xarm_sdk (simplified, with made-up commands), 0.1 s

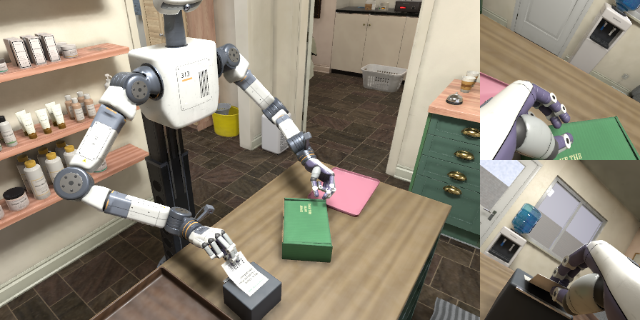R 558 -311 105, 81 -3 -59, 59 -6 81, 0, tips 15 43 123, 23 54 125, 7 56 124, -10 40 60, -21 39 55. L 606 98 117, 35 -79 -50, -86 -48 16, 12, tips 15 -33 125, 23 -60 125, 6 -61 126, -10 -40 66, -21 -39 60. Base. Camera 1027 -797 820, -57 65 -50, 76 64 -4
right.set_servo_cartesian([557.5, -311.2, 105.3, 126.0, -1.7, 86.7])
right.set_gripper_position(0)
right.move_thumb(14.9, 43.2, 123.1)
right.move_index(23.4, 54.1, 124.7)
right.move_middle(6.7, 55.5, 123.9)
right.move_ring(-9.5, 39.8, 60.4)
right.move_little(-20.6, 39.3, 54.5)
left.set_servo_cartesian([606.4, 97.5, 117.2, 162.1, -58.3, -45.2])
left.set_gripper_position(111)
left.move_thumb(15.2, -33.0, 124.5)
left.move_index(23.4, -60.4, 125.1)
left.move_middle(6.2, -60.7, 125.6)
left.move_ring(-9.7, -40.4, 65.9)
left.move_little(-21.5, -39.2, 59.5)
base.move(0.0, 0.0, 0.0)

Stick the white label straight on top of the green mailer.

right.set_servo_cartesian([565.5, -310.2, 152.3, 125.9, -1.6, 86.7])
right.move_thumb(15.9, 48.4, 121.2)
right.move_index(22.4, 49.4, 122.9)
right.move_middle(6.4, 52.5, 122.5)
right.move_ring(-9.6, 39.9, 58.1)
right.move_little(-20.5, 39.3, 53.1)
left.set_servo_cartesian([605.7, 97.7, 117.9, 162.2, -58.3, -45.3])
left.move_thumb(15.2, -32.8, 124.4)
left.move_ring(-9.8, -40.6, 65.8)
left.move_little(-21.3, -39.2, 59.6)
